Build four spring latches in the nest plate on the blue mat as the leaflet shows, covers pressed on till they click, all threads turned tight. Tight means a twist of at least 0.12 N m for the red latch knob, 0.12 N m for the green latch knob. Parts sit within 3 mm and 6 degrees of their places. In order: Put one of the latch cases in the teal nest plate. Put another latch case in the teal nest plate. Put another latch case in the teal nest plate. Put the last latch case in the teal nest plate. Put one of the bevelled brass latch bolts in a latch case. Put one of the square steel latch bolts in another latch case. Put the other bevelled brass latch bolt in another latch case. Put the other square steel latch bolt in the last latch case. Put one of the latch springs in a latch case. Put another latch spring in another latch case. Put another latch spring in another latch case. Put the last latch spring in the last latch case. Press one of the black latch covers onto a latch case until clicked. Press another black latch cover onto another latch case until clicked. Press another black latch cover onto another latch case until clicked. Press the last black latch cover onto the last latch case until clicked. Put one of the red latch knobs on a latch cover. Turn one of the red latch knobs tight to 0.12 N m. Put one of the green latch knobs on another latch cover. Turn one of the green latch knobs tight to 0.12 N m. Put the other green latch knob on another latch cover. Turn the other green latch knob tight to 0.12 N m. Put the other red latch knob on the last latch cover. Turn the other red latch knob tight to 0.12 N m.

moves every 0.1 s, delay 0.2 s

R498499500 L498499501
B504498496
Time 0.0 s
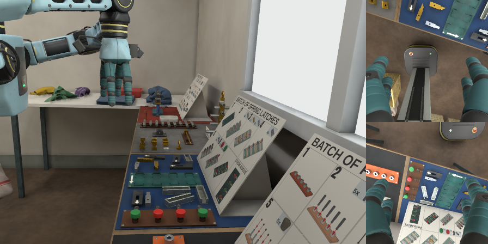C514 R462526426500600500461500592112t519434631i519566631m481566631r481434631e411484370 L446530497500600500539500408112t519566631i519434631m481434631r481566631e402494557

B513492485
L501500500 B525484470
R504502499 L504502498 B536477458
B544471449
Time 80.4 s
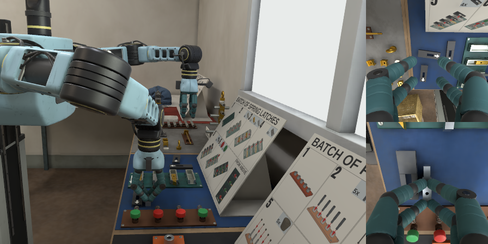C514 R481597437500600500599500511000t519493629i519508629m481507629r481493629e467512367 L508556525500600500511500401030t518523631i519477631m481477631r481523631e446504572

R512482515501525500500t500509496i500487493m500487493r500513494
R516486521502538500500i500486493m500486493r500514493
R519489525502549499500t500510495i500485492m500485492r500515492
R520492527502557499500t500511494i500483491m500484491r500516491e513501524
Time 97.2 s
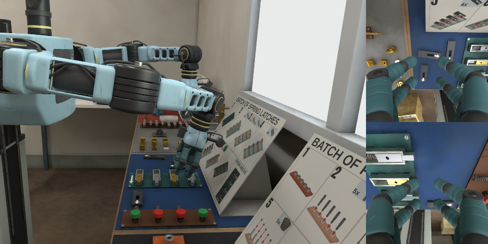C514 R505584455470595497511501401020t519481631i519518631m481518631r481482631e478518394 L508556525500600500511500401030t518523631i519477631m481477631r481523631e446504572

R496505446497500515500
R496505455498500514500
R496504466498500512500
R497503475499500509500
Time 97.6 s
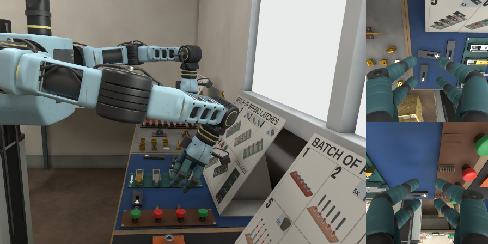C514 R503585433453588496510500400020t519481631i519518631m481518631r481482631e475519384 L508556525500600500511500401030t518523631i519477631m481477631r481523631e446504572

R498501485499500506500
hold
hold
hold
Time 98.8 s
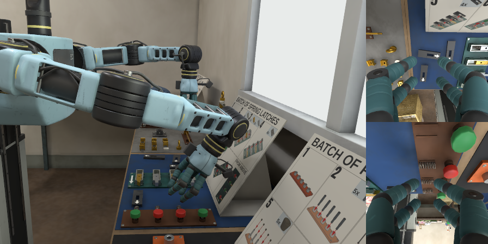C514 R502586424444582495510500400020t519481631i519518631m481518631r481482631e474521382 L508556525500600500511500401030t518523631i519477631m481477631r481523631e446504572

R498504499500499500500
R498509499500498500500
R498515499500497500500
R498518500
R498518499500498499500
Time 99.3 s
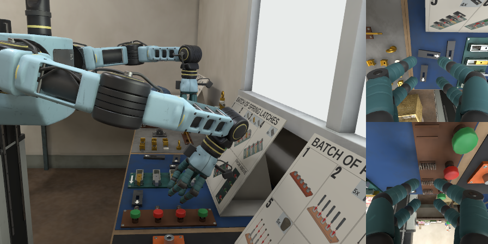C514 R502588424444582494511500401020t519481631i519518631m481518631r481482631e474522382 L508556525500600500511500401030t518523631i519477631m481477631r481523631e446504572

R498515499
hold
R499504500
hold
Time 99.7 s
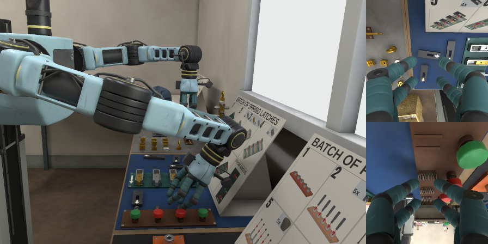C514 R501593424444582493513500401020t519481631i519518631m481518631r481482631e474524384 L508556525500600500511500401030t518523631i519477631m481477631r481523631e446504572

hold
Rt500501500i500501500
hold
Ri500496500m500495500r500506500
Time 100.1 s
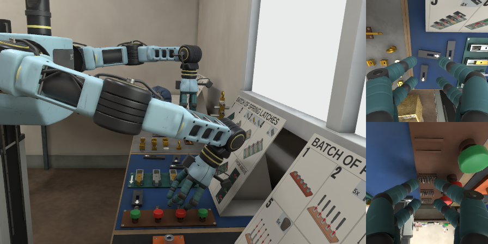C514 R502594424444583493513500401020t519481631i519518631m481518631r481482631e474525384 L508556525500600500511500401030t518523631i519477631m481477631r481523631e446504572

hold
Rm500495500
Ri500495500m500495500r500506500
Ri500495500m500495500r500506500
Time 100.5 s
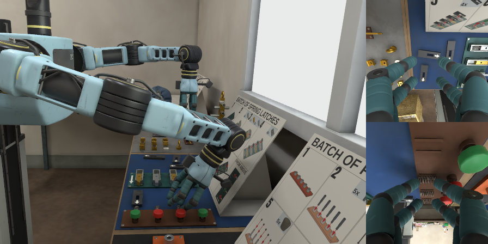C514 R502594424444583493513500401019t519482631i519517631m481515631r481486631e474525384 L508556525500600500511500401030t518523631i519477631m481477631r481523631e446504572

Ri500495500m500495500r500506500
Ri500494500m500495500r500506500
Rm500495500
Ri500494500m500495500
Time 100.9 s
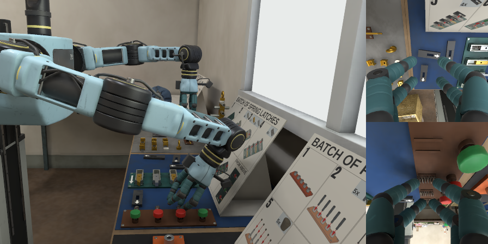C514 R502594424445583492513500401018t519482631i519516632m481510631r481491631e474525384 L508556525500600500511500401030t518523631i519477631m481477631r481523631e446504572

Rt500503499i500496498m500497498r500504498
Rt500506498i500493497m500494497r500507496
hold
hold
R498500500
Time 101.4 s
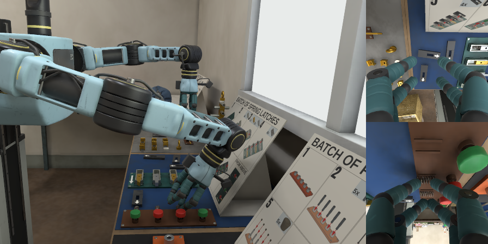C514 R502594424445583493513500401012t519484630i519513631m481507631r481495631e474525384 L508556525500600500511500401030t518523631i519477631m481477631r481523631e446504572

R498497500
R498491500
R497484502500500499500
R497477507501501497500
R495475517503501495500e500486494
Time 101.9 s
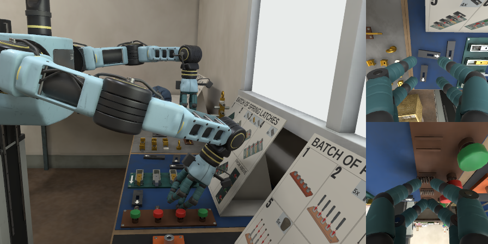C514 R502593424444583493513500401012t519484630i519513631m481507631r481495631e474524384 L508556525500600500511500401030t518523631i519477631m481477631r481523631e446504572

R493477530504501492500e502487499
R491482543505501490500e502489503
R489485553506502488500
R488489559507502487500
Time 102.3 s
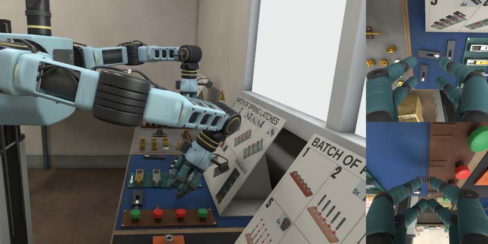C514 R500586431450587495512502401012t519484630i519513631m481507631r481495631e474520382 L508556525500600500511500401030t518523631i519477631m481477631r481523631e446504572

R487492562508502486500
R487497562508502486500
R487502563508503486500
R487506560508503486500
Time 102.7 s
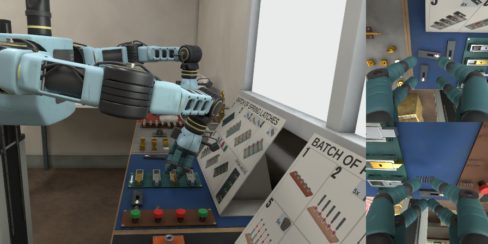C514 R498583450464593502511507401012t519484630i519513631m481507631r481495631e475518385 L508556525500600500511500401030t518523631i519477631m481477631r481523631e446504572

R488507557508502486500
R489509549507502488500
R491511540506501490500
R493513529504501493500
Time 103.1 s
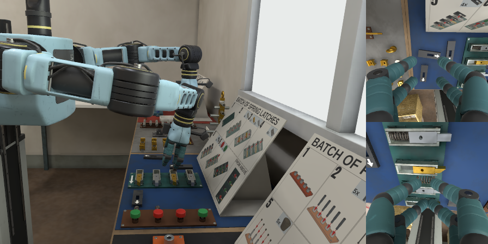C514 R495584470479597510510512401012t519484630i519513631m481507631r481495631e477519393 L508556525500600500511500401030t518523631i519477631m481477631r481523631e446504572

R496514517
R498511507
R499507502
hold
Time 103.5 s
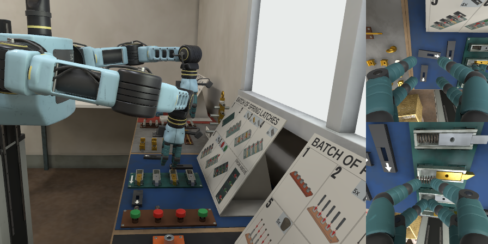C514 R493588479485598513511515402012t519484630i519513631m481507631r481495631e478521399 L508556525500600500511500401030t518523631i519477631m481477631r481523631e446504572

R499501499
hold
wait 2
R499502498
R499503498
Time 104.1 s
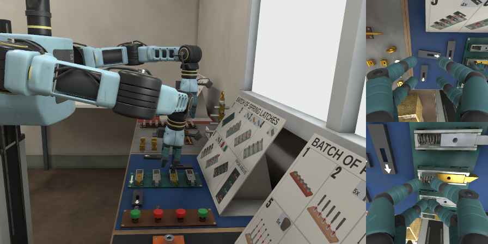C514 R493590480486598514510516402012t519484630i519513631m481507631r481495631e478522400 L508556525500600500511500401030t518523631i519477631m481477631r481523631e446504572

R500503496
R500502496
R499503498496500499500
R499504500492500498500
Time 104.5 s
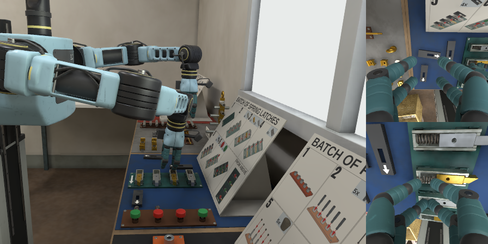C514 R493591479486598514510516402012t519484630i519513631m481507631r481495631e478522399 L508556525500600500511500401030t518523631i519477631m481477631r481523631e446504572

R499505503488500498500
R499505504487500498500
R499504503
R499503501495500499500
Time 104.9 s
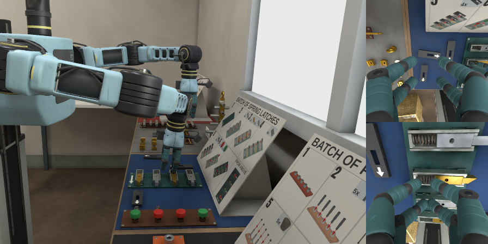C514 R493592479487599505511507401012t519484631i519512631m481507631r481495631e478521403 L508556525500600500511500401030t518523631i519477631m481477631r481523631e446504572

R499502499
hold
hold
hold
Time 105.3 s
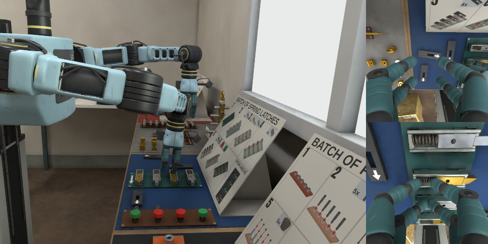C514 R493594480488599499511500401012t519484631i519512631m481507631r481495631e478521408 L508556525500600500511500401030t518523631i519477631m481477631r481523631e446504572

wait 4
Rt500503499i500495498m500496498r500504498
Rt500501500i500499499m500502499r500497499
Rt500498500i500504500m500509500r500490500
Ri500506500m500511500r500488500
Rt500497501i500507501
Rt500497501
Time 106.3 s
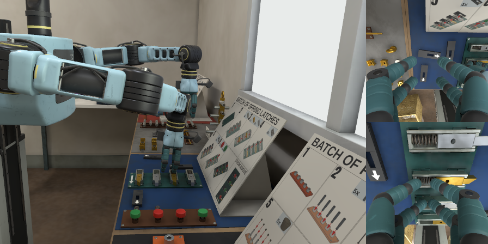C514 R493594479488599499511500401013t519484630i519513631m481511631r481490630e478521408 L508556525500600500511500401030t518523631i519477631m481477631r481523631e446504572

Ri500505500
R499500499i500504500
R499497499t500497501
R499491498i500501500
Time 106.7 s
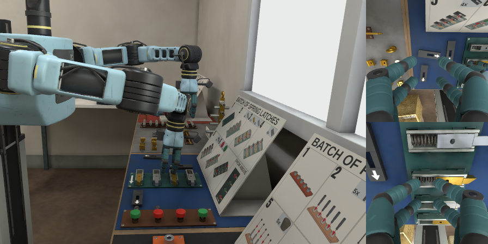C514 R493594479488599499510500401019t519483631i519519631m481518631r481482631e478521408 L508556525500600500511500401030t518523631i519477631m481477631r481523631e446504572

R498486492500500501500i500498500
R498483481500500503500t500500499
R497483468499500506500t500501499
R496484455499501509500
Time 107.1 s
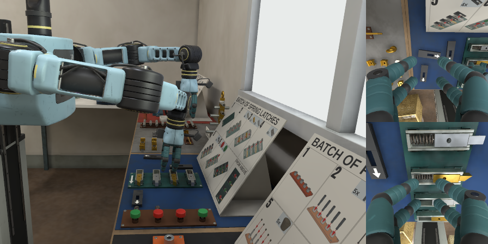C514 R493591478488599499511500401023t519480632i519520631m481518631r481482631e478520407 L508556525500600500511500401030t518523631i519477631m481477631r481523631e446504572

R496486445498501512500t500501500e496493458
R495487437498500514500
R494490432498500515500
R494495429498500516500
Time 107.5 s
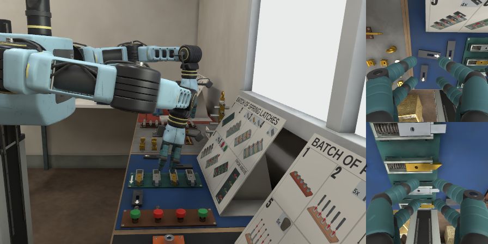C514 R492586466480598498510500400021t519481631i519518631m481518631r481482631e478518396 L508556525500600500511499401030t518523631i519477631m481477631r481523631e446504572

R494500431498500516500
R494504435498500517500
R495505442497501516500
R496505451497501515500
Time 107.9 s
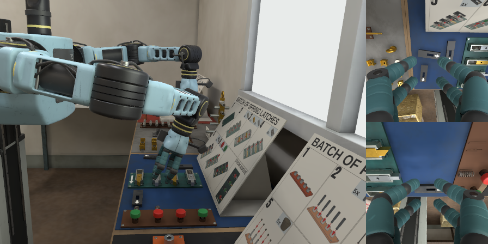C514 R490584442462593497510501400020t519482631i519518631m481518631r481482631e473517380 L508556525500600500511500401030t518523631i519477631m481477631r481523631e446504572

R496504461498500513500
R497504471498500511500
R498502481499500507500
R498501489499500504500
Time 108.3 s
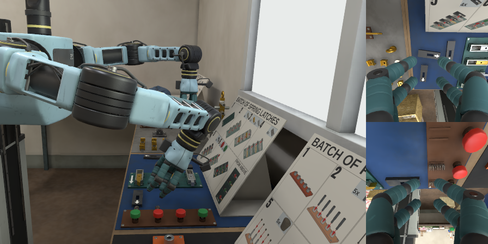C514 R488586426448585496509501400020t519482631i519518631m481518631r481482631e469519372 L508556525500600500511500401030t518523631i519477631m481477631r481523631e446504572

hold
hold
R499500500
hold
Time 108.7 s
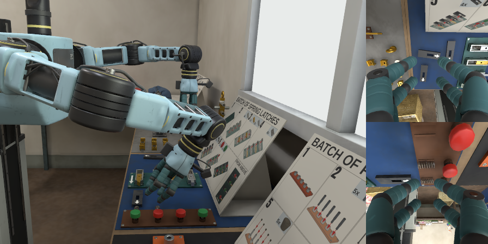C514 R488586422444583495509500400020t519482631i519518631m481518631r481482631e468520371 L508556525500600500511500401030t518523631i519477631m481477631r481523631e446504572

hold
R499504501500498500500
R499508501500496500500
R499515502500495500500
R499519502500494500500
R498518501
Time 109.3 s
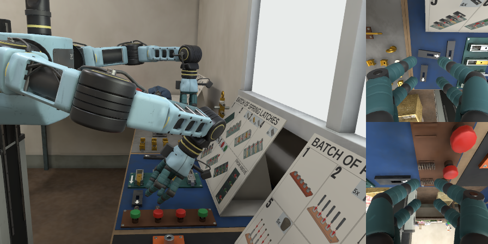C514 R488587423444582494510500401020t519482631i519518631m481518631r481482631e469520371 L508556525500600500511500401030t518523631i519477631m481477631r481523631e446504572

R499514501
R499509500
hold
hold
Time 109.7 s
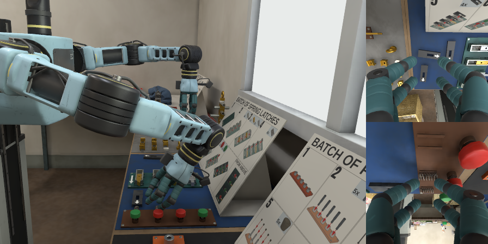C514 R488593423444582491516500401020t519482631i519518631m481518631r481482631e470523374 L508556525500600500511500401030t518523631i519477631m481477631r481523631e446504572

hold
Rt500504500i500496500m500496500r500504500
hold
Rt500499500m500496500
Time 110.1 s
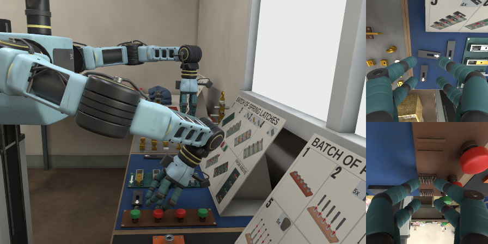C514 R488594423444582491516500401020t519482631i519518631m481518631r481482631e470523374 L508556525500600500511500401030t518523631i519477631m481477631r481523631e446504572

Rt500498500i500496500m500496500r500504500
Ri500501500m500496500r500504500
Rm500496500r500504500
Rm500496500r500504500
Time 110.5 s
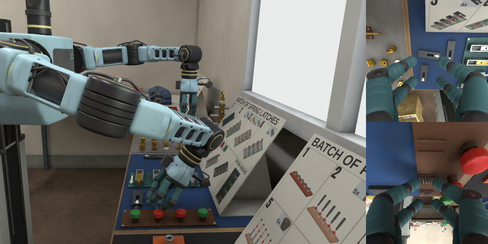C514 R488594423444582491516500401017t519483631i519515631m481514631r481486631e470523374 L508556525500600500511500401030t518523631i519477631m481477631r481523631e446504572

Rm500496500r500504500
Rm500496500r500504500
Ri500502501m500496500r500504500
Rm500496500r500504500
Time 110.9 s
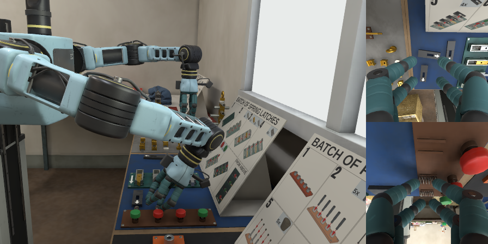C514 R488594423444582491516500401018t519482631i519516630m481510631r481490631e470523374 L508556525500600500511500401030t518523631i519477631m481477631r481523631e446504572

Rt500502499i500499500m500498499r500502499
Rt500505498i500494498m500494497r500506497
Rt500505499
hold
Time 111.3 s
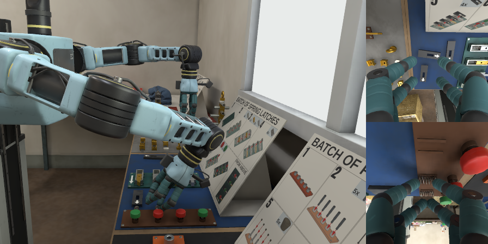C514 R488594423444582491516500401018t519482631i519516630m481507631r481493631e470523374 L508556525500600500511500401030t518523631i519477631m481477631r481523631e446504572

R498500500
R498498500
R498493500
R498486501500500499500
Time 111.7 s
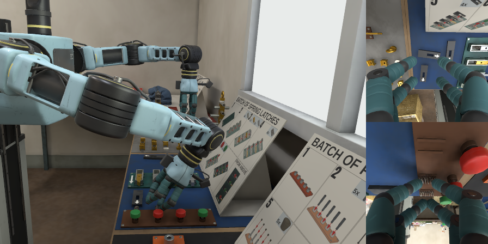C514 R488594423444582491516500401013t519486630i519515630m481506630r481494630e470523374 L508556525500600500511500401030t518523631i519477631m481477631r481523631e446504572

R498478506501500497500i500496499
R496475515502501495500e500486496
R494477528504502492500
R492481541505502490500
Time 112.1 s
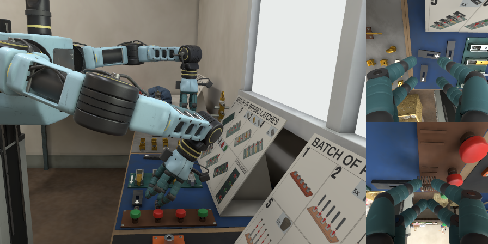C514 R487591424445583491516500401012t519485630i519514630m481506630r481494630e470522373 L508556525500600500511500401030t518523631i519477631m481477631r481523631e446504572

R490484552507502488500
R488488558507503487500
R488492561508503486500
R487496562508503486500
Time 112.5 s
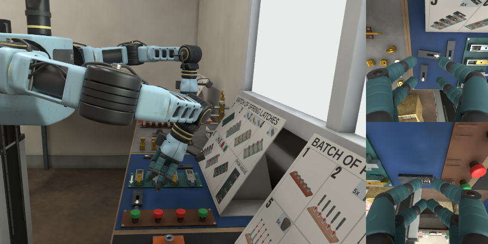C514 R485584438456590497514504401012t519485630i519514630m481506630r481494630e471518374 L508556525500600500511500401030t518523631i519477631m481477631r481523631e446504572

R487501563508503486500
R488505561508503486500e511500533
R488507558508503487500
R490508551508502488500
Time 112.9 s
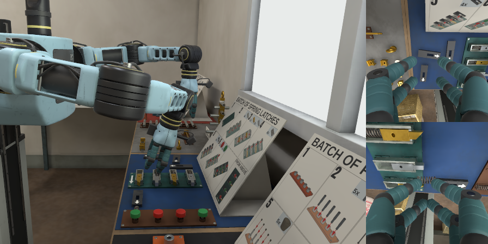C514 R482583458471595505512509401012t519485630i519514630m481506630r481494630e474518382 L508556525500600500511500401030t518523631i519477631m481477631r481523631e446504572

R491510542506502490500
R493512531505502492500
R495514519
R498513509
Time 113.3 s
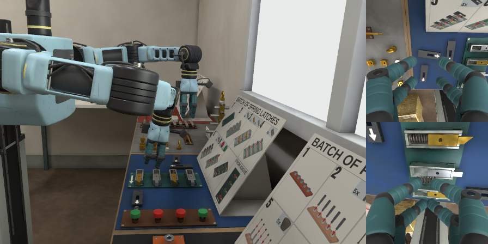C514 R480586475483598512511514402012t519485630i519514630m481506630r481494630e477518392 L508556525500600500511500401030t518523631i519477631m481477631r481523631e446504572

hold
hold
hold
hold
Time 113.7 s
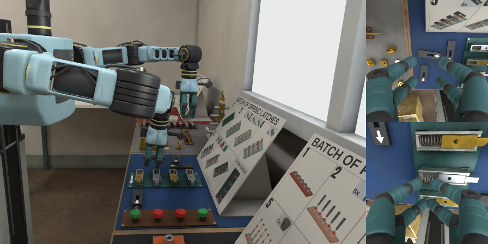C514 R479590478486598514510516402012t519485630i519514630m481506630r481494630e478520396 L508556525500600500511500401030t518523631i519477631m481477631r481523631e446504572

R499503498
R499504498500500499500
R499504496
R499502496
R499502498496500499500
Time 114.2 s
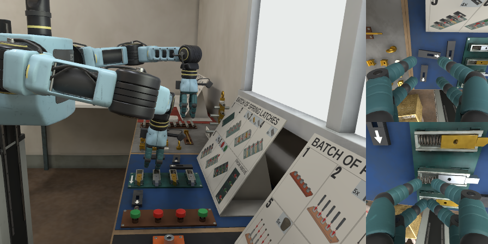C514 R479590478486598514510516402012t519485630i519514630m481506630r481494630e478521396 L508556525500600500511500401030t518523631i519477631m481477631r481523631e446504572

R499503500491500499500
R499505503488500499500
R498506503487500498500
R498506502
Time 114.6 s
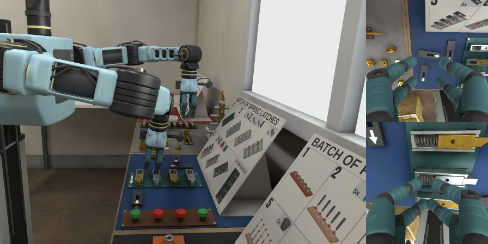C514 R479592477487599511511512401012t519485630i519514630m481506630r481494630e478521397 L508556525500600500511500401030t518523631i519477631m481477631r481523631e446504572

R499504501495500499500
R499502500
hold
hold
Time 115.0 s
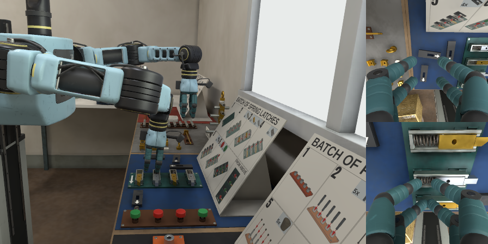C514 R479594478488599500511501401012t519485630i519514630m481506630r481494630e478520404 L508556525500600500511500401030t518523631i519477631m481477631r481523631e446504572

hold
Rt500501499i500497499m500497498r500503498
Rt500499500i500500501m500503500r500497500
Rt500497501i500503501m500509501r500490501
Rt500497501i500504501m500511501r500488501
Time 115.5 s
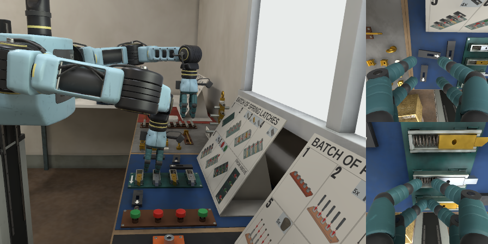C514 R479594478488599499511500401012t519485630i519514630m481507630r481494630e478520405 L508556525500600500511500401030t518523631i519477631m481477631r481523631e446504572

Rt500496501i500505501
Ri500506501
Rt500495501i500506501r500498500
Rt500495501i500505501
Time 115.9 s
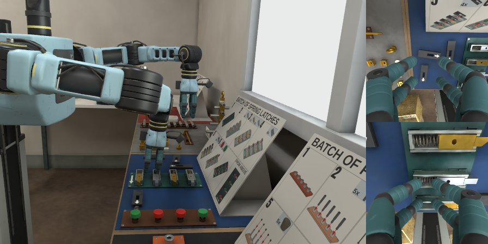C514 R479594478488599499511500401013t519485630i519514630m481516631r481484631e478520405 L508556525500600500511500401030t518523631i519477631m481477631r481523631e446504572

Rt500495501i500505501
Rt500495502
R499497499t500494502
R499492499
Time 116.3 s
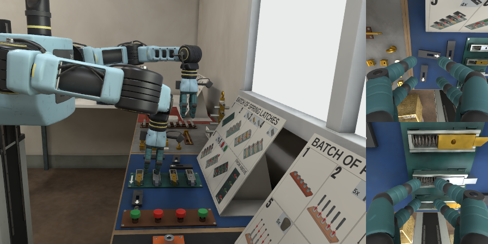C514 R479594478488599499511500401019t519483630i519519631m481518631r481482631e478520405 L508556525500600500511500401030t518523631i519477631m481477631r481523631e446504572

R499487493500499501500i500500501
R498483482499499503500t500501500i500498500
R497483468499500506500t500503499i500497500
R496484455499500509500
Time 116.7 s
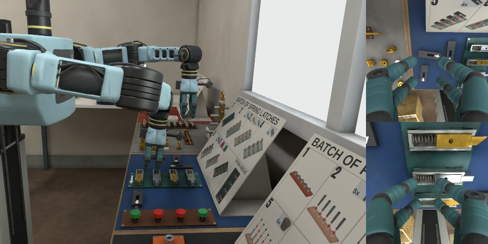C514 R479591477488599499511500401027t519478632i519521632m481518631r481482631e479519404 L508556525500600500511500401030t518523631i519477631m481477631r481523631e446504572

R496486445499500512500t500502499
R495487437498500514500
R495490432498500515500
R494495429497500516500
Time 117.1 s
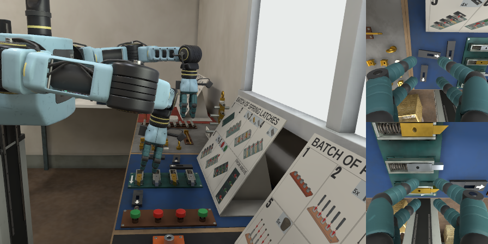C514 R478587465480598498511500401022t519481631i519519632m481518631r481482631e477517392 L508556525500600500511499401030t518523631i519477631m481477631r481523631e446504572

R494500430497500516500
R494504434497500516500
R495506442497500516500e482501470
R496506451498500515500
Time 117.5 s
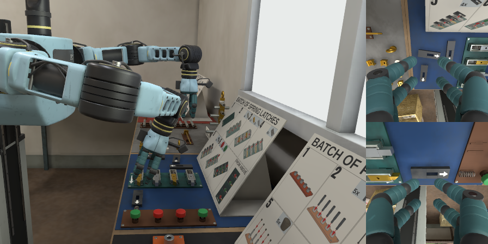C514 R476584443464593497511501401021t519481631i519519632m481518631r481482631e471517374 L508556525500600500511500401030t518523631i519477631m481477631r481523631e446504572

R497504461498500513500
R497503471498500511500
R498502481
R498501490499500504500
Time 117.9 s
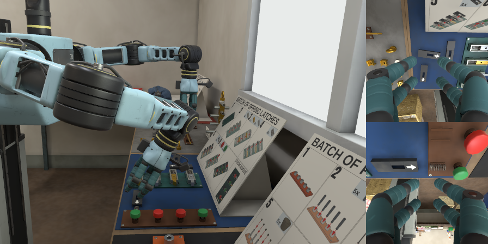C514 R474586425448585495510501401021t519481631i519519632m481518631r481482631e465518365 L508556525500600500511500401030t518523631i519477631m481477631r481523631e446504572

hold
hold
hold
hold
